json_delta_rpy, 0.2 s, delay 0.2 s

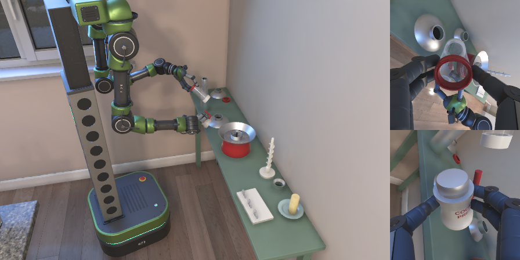R 489 -131 810, 77 59 -23, 47 -28 84, 39, tips 0 -29 145, 12 28 146, -12 27 146. L 510 8 958, 54 -54 -65, 23 -65 73, 40, tips 0 28 145, 12 -29 147, -12 -29 147. Base. Camera -201 -1447 1806, 36 73 -58, 89 -45 -1

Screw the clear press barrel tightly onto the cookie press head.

{"right": {"position": {"x": -0.4, "y": 0.0, "z": 0.3}, "grip": 0.19}, "left": {"position": {"x": -30.6, "y": -17.3, "z": -11.9}, "rotation": {"roll": -1.7, "pitch": -1.2, "yaw": 2.6}, "grip": 0.20}}
